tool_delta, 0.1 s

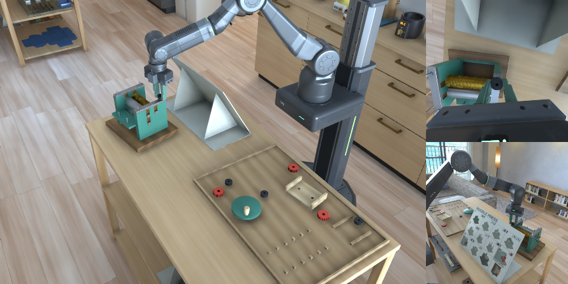R -207 890 1401, 0 100 0, 80 0 -60, 25. Base. Camera 1073, 0 63 78, 100 0 0

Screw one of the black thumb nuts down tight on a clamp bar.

R500499503500500537488 B500500500
